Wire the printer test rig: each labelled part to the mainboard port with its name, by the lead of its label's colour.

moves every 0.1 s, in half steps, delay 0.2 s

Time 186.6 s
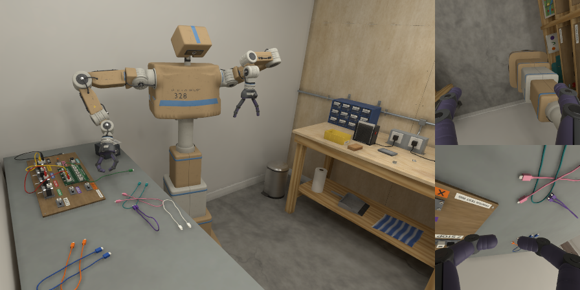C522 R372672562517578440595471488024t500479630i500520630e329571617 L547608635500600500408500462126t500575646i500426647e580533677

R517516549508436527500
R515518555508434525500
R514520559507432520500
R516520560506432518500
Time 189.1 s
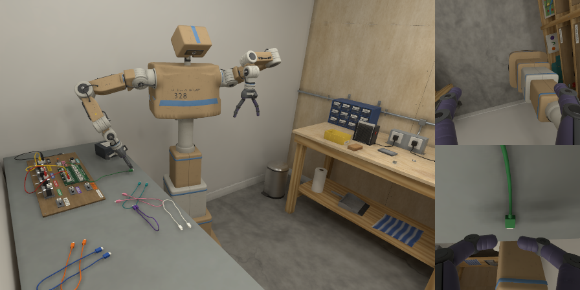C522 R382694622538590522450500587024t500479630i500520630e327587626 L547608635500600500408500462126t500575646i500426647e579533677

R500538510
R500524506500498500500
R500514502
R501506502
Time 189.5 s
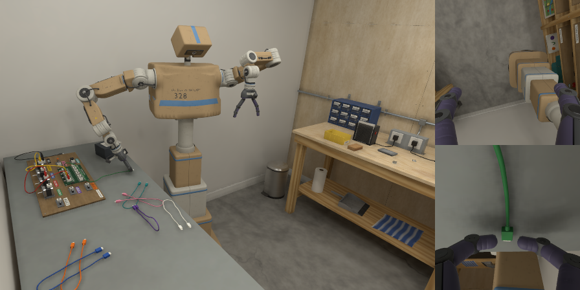C522 R381701623537590523447500585024t500479630i500520630e328595629 L547608636500600500408500462126t500575646i500426647e579533677

R501500502
R501498502
hold
hold
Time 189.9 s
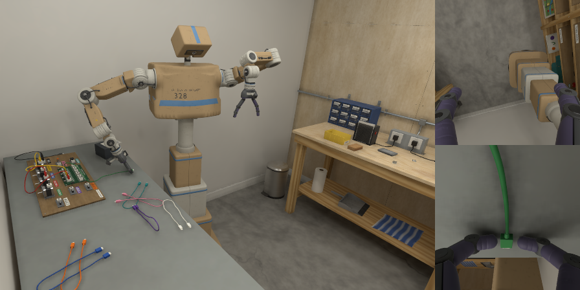C522 R381702623537590523447500585024t500479630i500520630e329597629 L547608635500600500408500462126t500575646i500426647e579533677

hold
hold
R501498502
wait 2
Rt500505500i500496501
hold
Ri500495500
Rt500503500i500495500
Ri500495500
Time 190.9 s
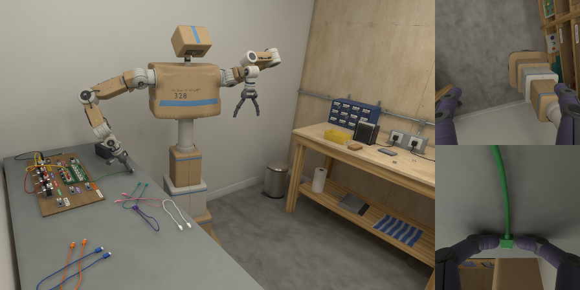C522 R381702623537590523447500585017t500483630i500517631e329597629 L547608636500600500408500462126t500575646i500426647e579533677

Rt500500499i500499500
Rt500504497i500491495
Rt500510493i500482488
Rt500515490i500476482
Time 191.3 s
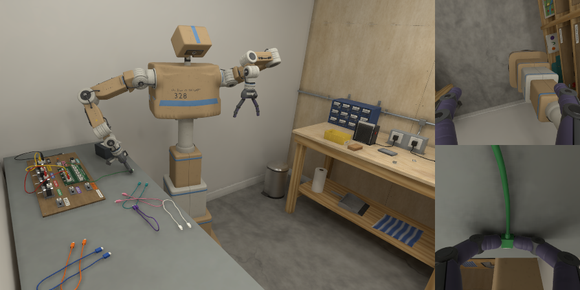C522 R381702623537590523447500585013t500484630i500514631e329597629 L547608636500600500408500462126t500575646i500426647e579533677

Rt500511493i500482488
Rt500509496i500486493
Rt500507497i500489494
hold
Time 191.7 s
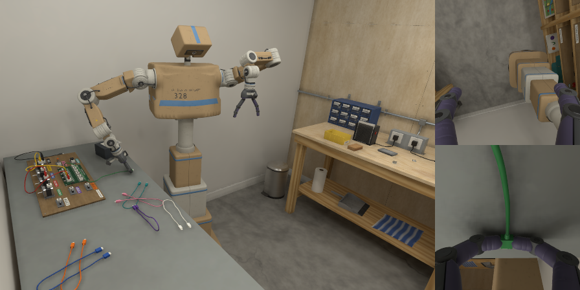C522 R381703623537590523447500585011t500485629i500513630e329597629 L547608636500600500408500462126t500575646i500426647e579533677

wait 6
R500486500
R500474500498498501500
R494456492497496503500
R485444478494492507500
R470438455488484514500
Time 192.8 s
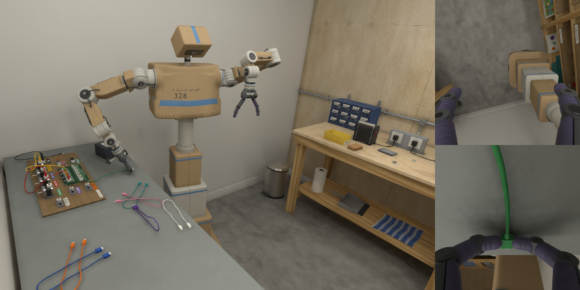C522 R381699622536591522446500584011t500485629i500513630e328592627 L547608635500600500408500462126t500575646i500426647e579533677

R456440436485478521500
R446440425482476524500i500487493
R439438421479476528500
R434436424478478530500i500488494
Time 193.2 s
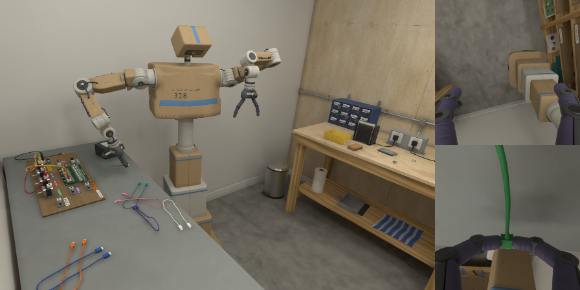C522 R374688611523596518437501577011t500485629i500513630e328578620 L547608635500600500408500462126t500575646i500426647e579533677

R432438425478480530500i500487493
R429440431478484530500t500509495i500485491e515434479
R426440434476486531500t500509496i500486492
R421440435476488531500t500507497i500488494
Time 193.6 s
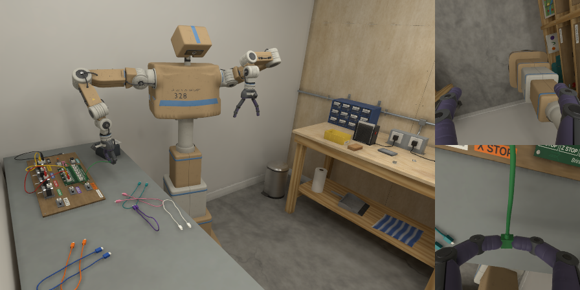C522 R359675594501600504426498567011t500485629i500513630e330564615 L547608635500600500408500462126t500575646i500426647e580533677

R420442439476490531500t500507496i500487493
R417440444474494531500t500507497i500488494
R418438449472496528500t500507496i500487492
R417432451472498528500i500488493
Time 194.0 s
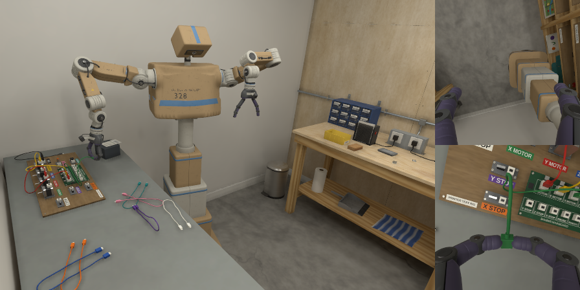C522 R342663580480597486422492561011t500485629i500513630e333551614 L547608635500600500408500462126t500575646i500426647e580533677

R417428453474500529500
R418424457473502526500t500507497
R423424460473502526500t500507496i500487492
R424418465473504526500t500507497i500488494
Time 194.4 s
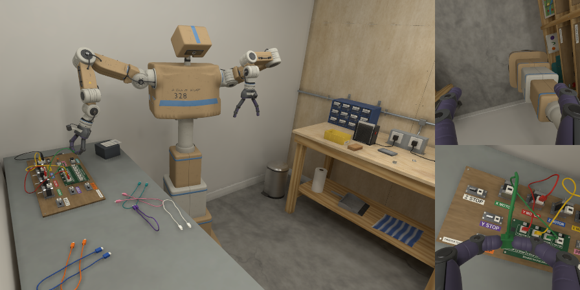C522 R324649568462587468423489563011t500485629i500513630e336541618 L547608636500600500408500462126t500575646i500426647e580533677

R424416467473504524500t500507496i500487492
R427420470472504522500t500507497i500488494
R434434473472506520500i500488493
R449474475475506517500
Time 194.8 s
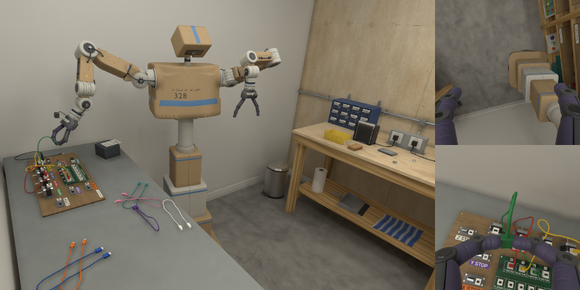C522 R308633559447571454426488567011t500485629i500513630e337534622 L547608635500600500408500462126t500575646i500426647e580533677

R466520477477504511500t500507496i500487492
R484570480478504507500
R499600481478506505500t500509495i500484491
R513616483480508505500t500511494i500482489
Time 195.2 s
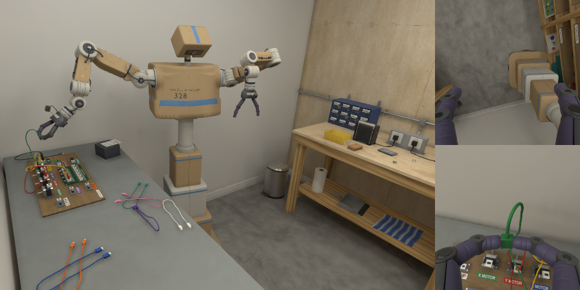C522 R298630553439557445430494571011t500485630i500513630e333543620 L547608636500600500408500462126t500575646i500426647e580533677

R520616484482510506500t500512493i500480487
R527616490486512507500t500514491i500478484
R526606494492514508500t500515490i500476482
R523594499494512507500
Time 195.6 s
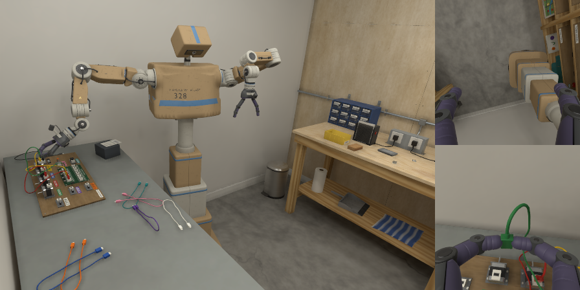C522 R299655549433547443435500576010t500486629i500513630e328574619 L547608635500600500408500462126t500575646i500426647e580533677

R518580500497506503500
R512556501
R508536500
R504514501t500514491i500477484
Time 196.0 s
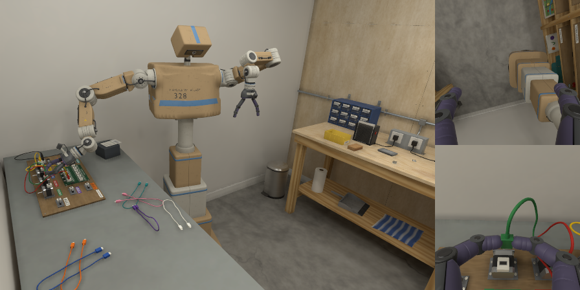C522 R303673548427543447441500581010t500486629i500513630e332597621 L547608636500600500408500462126t500575646i500426647e580533677

Rt500510494i500482489
Rt500507497i500488493
Rt500506497
hold
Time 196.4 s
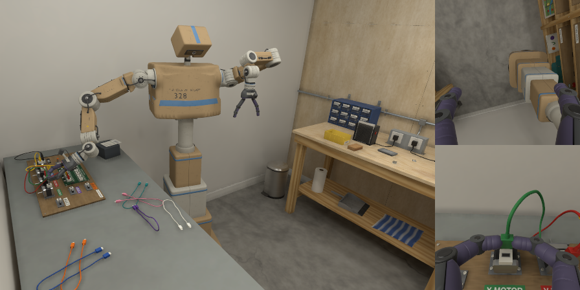C522 R303677548428543446440500580010t500486629i500513630e333599621 L547608636500600500408500462126t500575646i500426647e580533677

hold
R503510505499502506500
R503522505496502509500
R505520503t500508496i500487492
R503508503t500507496i500488493
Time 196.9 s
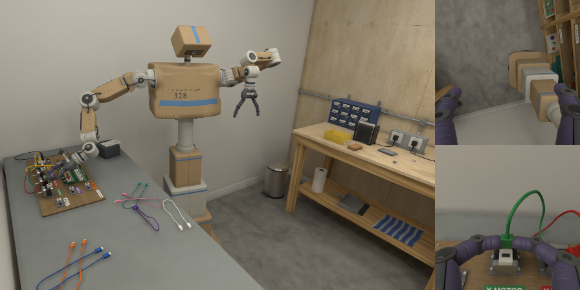C522 R304679548426541447441499581010t500485630i500513630e336603621 L547608636500600500408500462126t500575646i500426647e580533677

R503504503
R501502502
R500500502
R501502504
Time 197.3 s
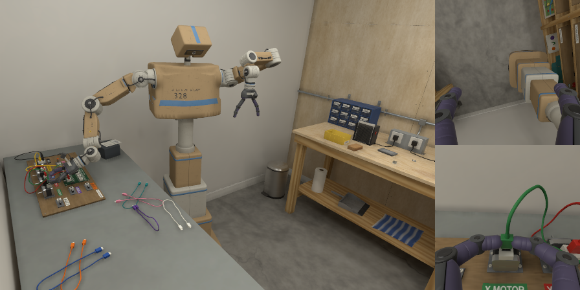C522 R304681548426539446441500581010t500485629i500513630e337606620 L547608635500600500408500462126t500575646i500426647e580533677

R501502504
R501504502i500487492
R500504502t500509495i500484490
R500504502502498499500t500511494i500482488
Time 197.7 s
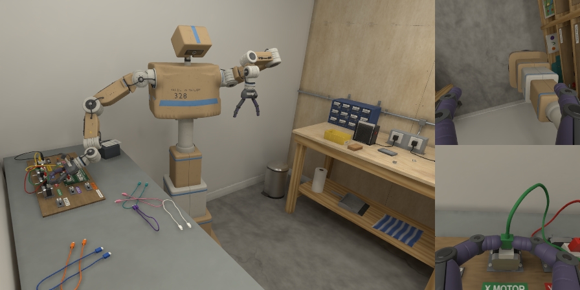C522 R304682548425539446441500581010t500485629i500513630e338606620 L547608636500600500408500462126t500575646i500426647e580533677

R500506502503498497500t500512493i500480487
R500508502503500497500t500514492i500478485
R500510502503500497500t500515491i500476483
R501510502503500497500
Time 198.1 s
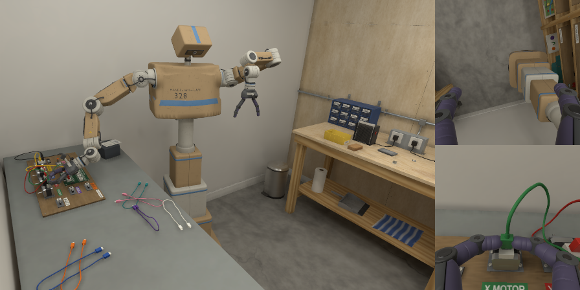C522 R304682548426541446441500581010t500486629i500513630e337606620 L547608636500600500408500462126t500575646i500426647e580533677

R500512502503500495500
R500514502505500495500
R500512502
R500510502503498497500
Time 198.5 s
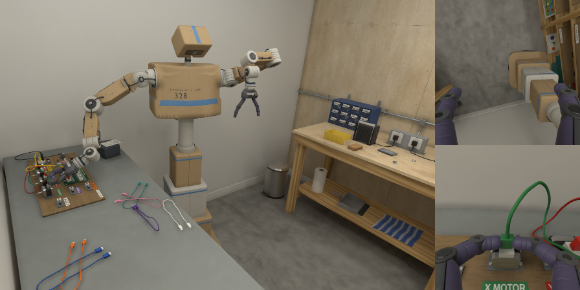C522 R304684548427544447441500581010t500486629i500513630e337606621 L547608636500600500408500462126t500575646i500426647e579533677

R500512502503498495500
R500514502
R500514502503500497500
hold
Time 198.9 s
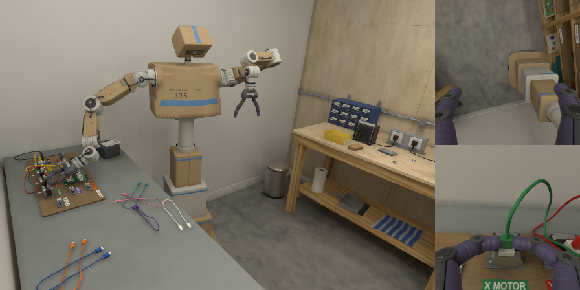C522 R304684548428546448441500581010t500486629i500513630e337605621 L547608636500600500408500462126t500575646i500426647e579533677

hold
R500506502t500512493i500481488
R501500502t500504498i500492497
Rt500499500i500501500
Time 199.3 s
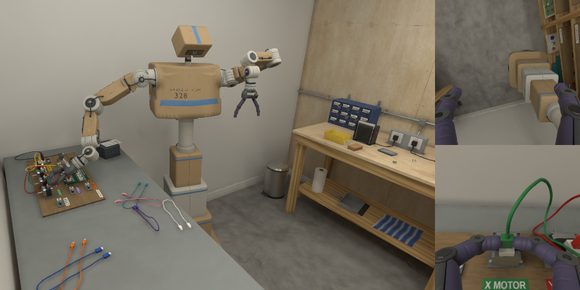C522 R304684548428547448442500581010t500486629i500513630e337605621 L547609636500600500408500462126t500575646i500426647e579533677

R501498502t500497500i500503500
R505496505t500494501i500505500
R512490511t500493500i500507500
R518482517t500496500
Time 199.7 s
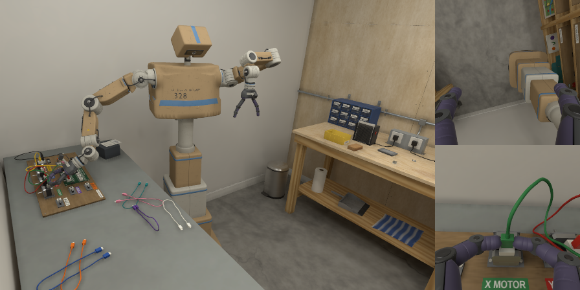C522 R304684548429547448441500581015t500483629i500515630e336604621 L547608635500600500408500462126t500575646i500426647e579533677

R522476518t500499500i500503500
R515480514
hold
R501496502
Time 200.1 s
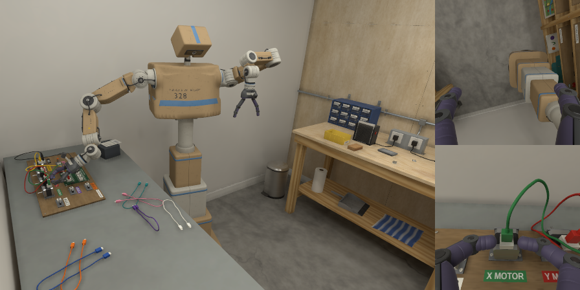C522 R308681550429547448441500581026t500479629i500521630e334601622 L547608636500600500408500462126t500575646i500426647e580533677

hold
R501494502
R503486505
R505474505500498502500
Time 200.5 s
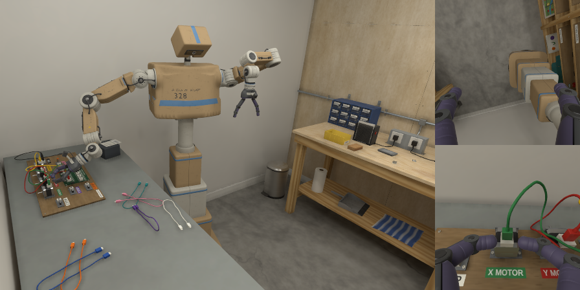C522 R308681550429547448441500581025t500479629i500521630e334601622 L547608635500600500408500462126t500575646i500426647e580533677

R504452499501494504500
R500432492504488507500
R491422485508480508500
R483424485513472505500
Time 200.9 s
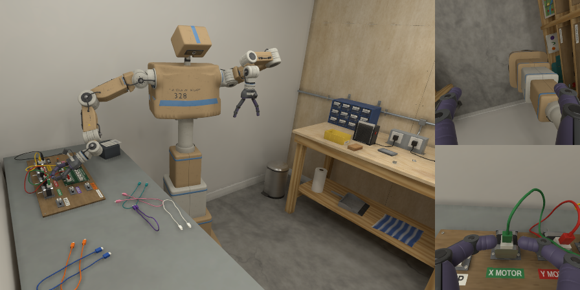C522 R308674550429546446439498579025t500479629i500521630e331593621 L547608636500600500408500462126t500575646i500426647e580533677

R480438499520472495500
R481456518524478485500
R482468541527488476500
R485472560528498470500
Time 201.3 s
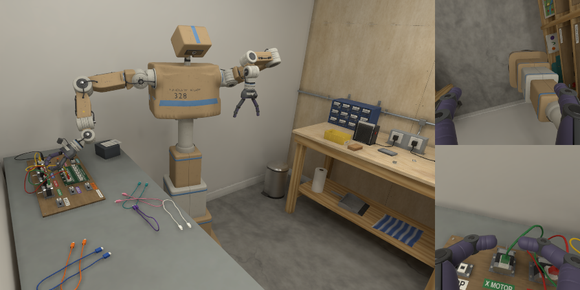C522 R305661548440552440425490566025t500479629i500521630e328570619 L547608635500600500408500462126t500575646i500426647e580533677

R488464575529506466500
R489458586529512466500
R493454595527516467500
R497452602527518467500
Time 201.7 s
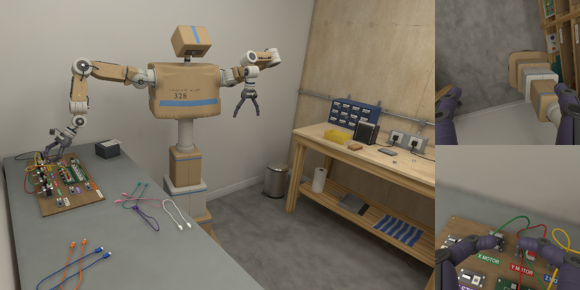C522 R302655560454574451423494563025t500479629i500521630e332547618 L547608635500600500408500462126t500575646i500426647e580533677

R502452601524518469500
R503456596522518470500
R502460583516516475500
R503464565511512482500
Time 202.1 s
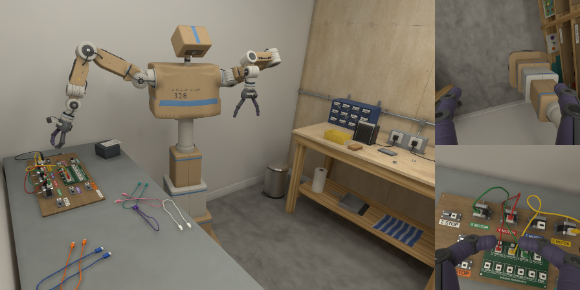C522 R302646581467590470430498571025t500479629i500521630e338531624 L547608636500600500408500462126t500575646i500426647e580533677

R503472540507508489500
R503480521
R502488509
R503494505500500498500
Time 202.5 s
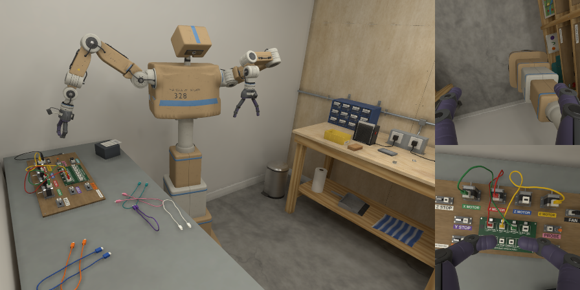C522 R302640593475595479436500577025t500479629i500521630e341525629 L547608636500600500408500462126t500575646i500426647e579533677

R501496502
hold
hold
B503500501
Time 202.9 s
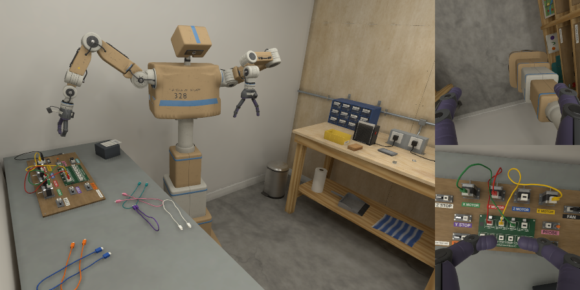C522 R303640593476595480436500577025t500479629i500521630e341525629 L547608635500600500408500462126t500575646i500426647e580533677

B509501503
B516503504
B523504506
B529505507
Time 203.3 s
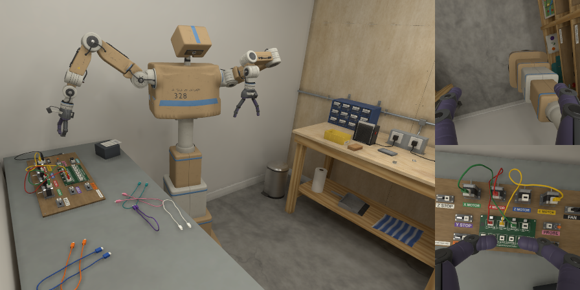C522 R304640591477595479435501576025t500479629i500521630e343525625 L548608635500600500408500461126t500575646i500426647e581534675

B534505509
B539506510
B543507511
B546508511
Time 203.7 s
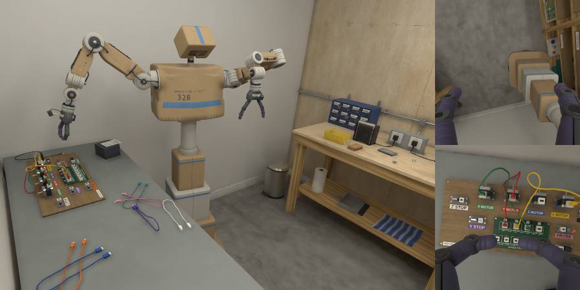C522 R313639576477595479434500575025t500479629i500521630e352525611 L556608625500600500409500459126t500575646i500426647e589534666

B546508511
B548508512
B548507512
B546507512
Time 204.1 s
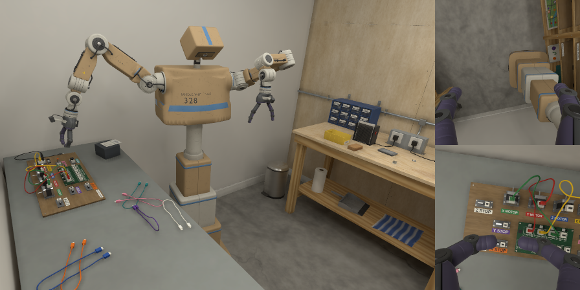C522 R327640555478595479431500573025t500479629i500521630e365525591 L568608612500600500410500456126t500575646i500426647e600534654

B544507511
B541507510
B537506509
B532505508
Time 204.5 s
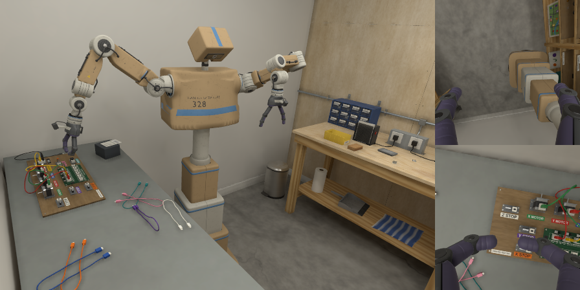C522 R342640535478595478429500570025t500479629i500521630e378525572 L581608599500600500412500453126t500575646i500426647e611533643

B527504507
B520503505
B514502504
B507501502
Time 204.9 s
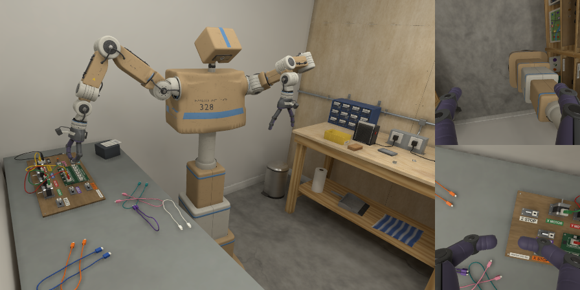C522 R352640521479595477427500569025t500479629i500521630e386525561 L589608591500600500413500451126t500575646i500426647e617533636

B504501501
B506501501
B513500503
B520500505
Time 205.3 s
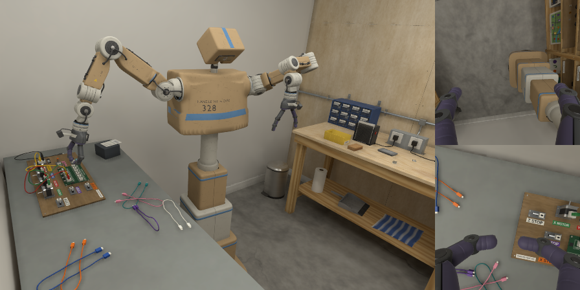C522 R354640518479595477427500568025t500479629i500521630e388525558 L591608590500600500413500451126t500575646i500426647e619533635

B526500506
B531501507
B536501509
B541501510
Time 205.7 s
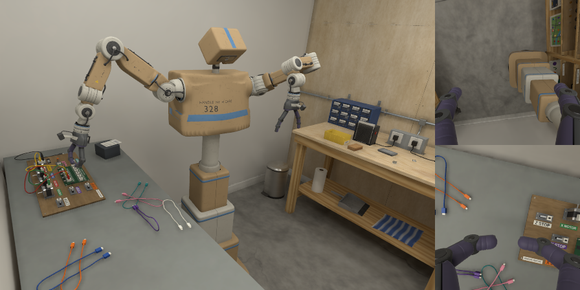C522 R360640508479595477426500567025t500479629i500521630e394525547 L596608583500600500414500449126t500575646i500426647e624534628

B543501511
B546502511
B548502512
B549501512
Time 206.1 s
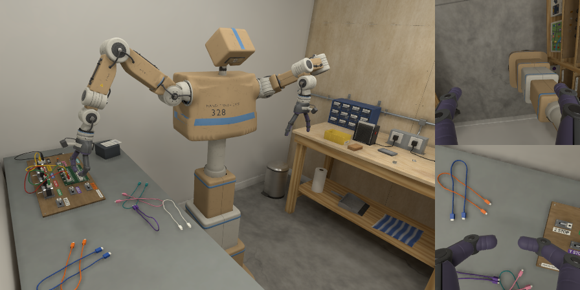C522 R373640490480595476424500565025t500479629i500521630e406525529 L606608572500600500415500447126t500575646i500426647e633534617

B547501512
B545501511
B544501510
B540501509
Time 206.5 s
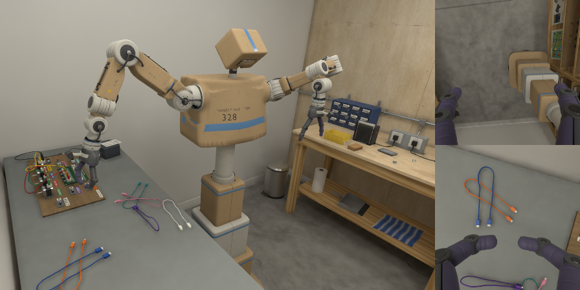C522 R388640468481595476422500562025t500479629i500521630e420525509 L619608558500600500417500444126t500575646i500426647e644533604

B537501509
B531501508
B526501506
B520501505
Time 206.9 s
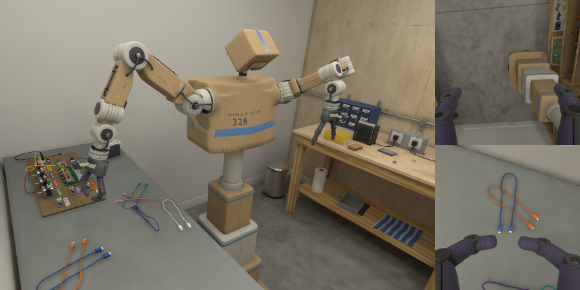C522 R401640451481595475420500560025t500479629i500521630e431525494 L629608547500600500419500442126t500575646i500426647e652533595

B513500503
B507500502
hold
hold
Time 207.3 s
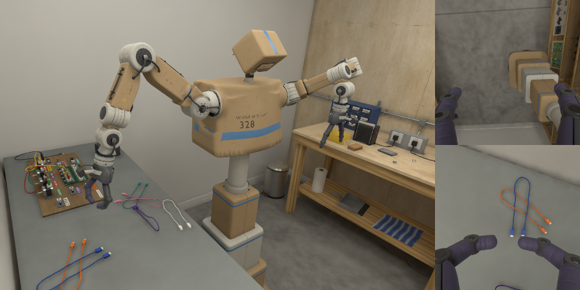C522 R407639444482595475419500559025t500479629i500521630e435525488 L634608543500600500419500441126t500575646i500426647e656533592

hold
hold
hold
R501500502 L501502502
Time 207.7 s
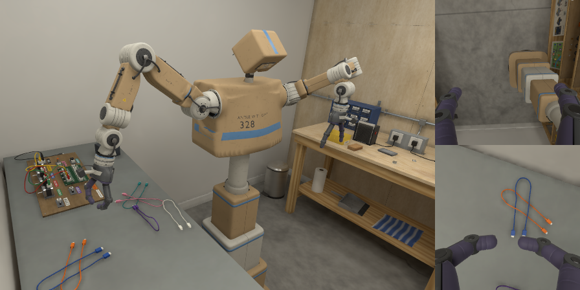C522 R407640444482595475419500559025t500479629i500521630e436525488 L634608543500600500419500441126t500575646i500426647e656533591

R499508504e498512501 L501510504e498510500
R499520504e497526503 L499522504e498524500
R501532504e499538504 L499532504e498536500
R501542504e498546501 L501542504e500546498
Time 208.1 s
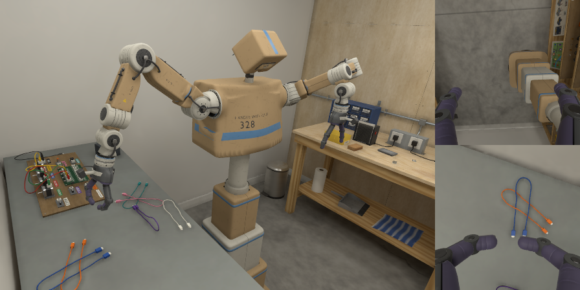C522 R407641444482595475419500559025t500479629i500521630e435527488 L634610543500600500419500441126t500575646i500426647e656536591

R501552502e494554499 L501554504e503552497
R501552502e493554496 L501556504e503552497
R501546502e497548497 L501546504e501546496
R499542504e498546500 L499542504e500544498
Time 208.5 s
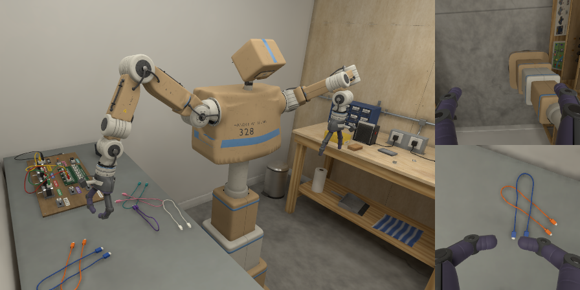C522 R407652444482595475419500559025t500479629i500521630e434538488 L634620543500600500419500441126t500575646i500426647e656546591

R499538504e500544500 L499540504e500542498
R499536504e500542500 L501540504e499542498
R501538504e500544500 L501540504e500544498
R501540502e500544500 L501542502e500544498
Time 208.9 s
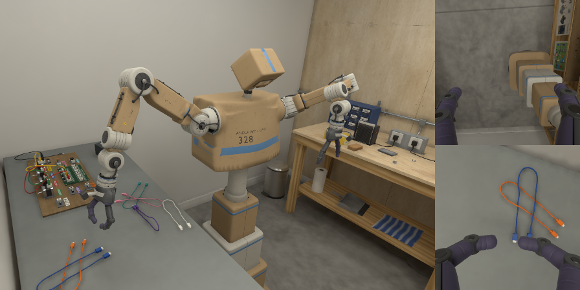C522 R407661444482595475419500559025t500479629i500521630e434547488 L634630543500600500419500441126t500575646i500426647e657555591

R501542502e500546500 L500542502e500544498
R500540502e500544500 L500540502e499542498
R499540504e500544500 L499542504e500544498
R499536504e500542500 L501540504e500542498
